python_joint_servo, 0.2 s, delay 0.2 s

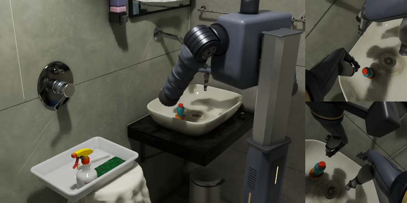R joints -3 25 -14 117 16 -44 9, 518 -182 944, 41 12 -90, 86 27 43, 96, tips 15 -12 123, 21 106 124, 4 106 125, -13 107 122, -28 104 102. L joints 33 2 -58 88 0 -79 51, 525 -73 904, 2 -1 -100, -99 15 -2, 0, tips 8 -45 123, 19 -47 124, 6 -44 74, -10 -40 66, -21 -39 59. Torso joints 811. Base. Camera -911 1148 1622, 75 -54 -38, -58 -81 0
right.servo_j([-0.059, 0.440, -0.237, 2.041, 0.287, -0.764, 0.149])
right.gripper.move(0.096)
right.move_thumb(0.015, -0.012, 0.123)
right.move_index(0.021, 0.106, 0.124)
right.move_middle(0.004, 0.106, 0.125)
right.move_ring(-0.013, 0.107, 0.122)
right.move_little(-0.028, 0.104, 0.102)
left.servo_j([0.577, 0.037, -1.006, 1.535, 0.003, -1.372, 0.887])
left.gripper.move(0.000)
left.move_thumb(0.008, -0.045, 0.123)
left.move_index(0.019, -0.047, 0.124)
left.move_middle(0.006, -0.044, 0.074)
left.move_ring(-0.010, -0.040, 0.066)
left.move_little(-0.021, -0.039, 0.059)
torso.move(0.811)
base.move(0.000, 0.000, 0.000)

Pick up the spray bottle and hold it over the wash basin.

right.servo_j([-0.060, 0.439, -0.238, 2.038, 0.286, -0.761, 0.148])
left.servo_j([0.612, 0.035, -0.999, 1.585, 0.034, -1.443, 0.879])
left.move_thumb(0.014, -0.046, 0.123)
left.move_middle(0.006, -0.044, 0.069)
left.move_ring(-0.010, -0.040, 0.061)
left.move_little(-0.021, -0.040, 0.056)
torso.move(0.812)
